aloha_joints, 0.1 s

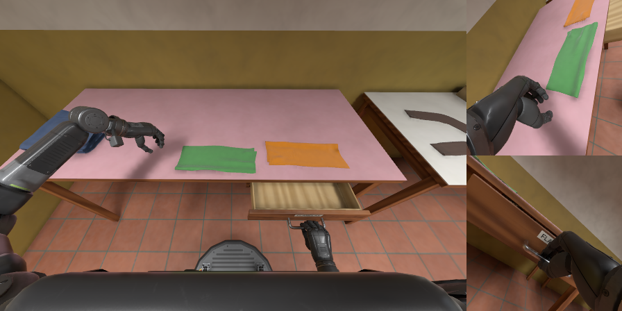R joints -6 61 -80 106 -83 -77 133, 228 -287 726, 65 -1 -76, 76 1 65, 0, tips 15 40 123, 19 53 125, 4 51 125, -13 56 122, -28 55 109. L joints 42 62 -38 99 83 -64 -22, 478 313 935, 0 0 -100, -71 71 0, 26, tips 14 -27 124, 21 -67 125, 4 -67 125, -13 -68 122, -28 -70 109. Torso joints 328. Base. Head 0 52. Camera 76 1 1412, 61 0 -80, 0 -100 0
[0.725, 1.084, -0.668, 1.722, 1.452, -1.110, -0.390, 0.27, 0.014, -0.027, 0.124, 0.021, -0.067, 0.125, 0.004, -0.067, 0.125, -0.013, -0.068, 0.122, -0.028, -0.070, 0.109, -0.100, 1.066, -1.402, 1.855, -1.453, -1.346, 2.327, 0.00, 0.015, 0.040, 0.123, 0.019, 0.053, 0.125, 0.004, 0.051, 0.125, -0.013, 0.056, 0.122, -0.028, 0.055, 0.109, 0.328, 0.000, 0.000, 0.000, 0.000, 0.901]

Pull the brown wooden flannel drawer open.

[0.724, 1.086, -0.668, 1.724, 1.452, -1.109, -0.389, 0.27, 0.015, -0.027, 0.124, 0.021, -0.068, 0.126, 0.004, -0.067, 0.125, -0.013, -0.068, 0.122, -0.028, -0.070, 0.109, -0.138, 1.071, -1.416, 1.860, -1.481, -1.387, 2.348, 0.00, 0.020, 0.074, 0.105, 0.019, 0.035, 0.116, 0.005, 0.042, 0.120, -0.012, 0.051, 0.120, -0.027, 0.052, 0.108, 0.328, 0.000, 0.000, 0.000, 0.002, 0.900]
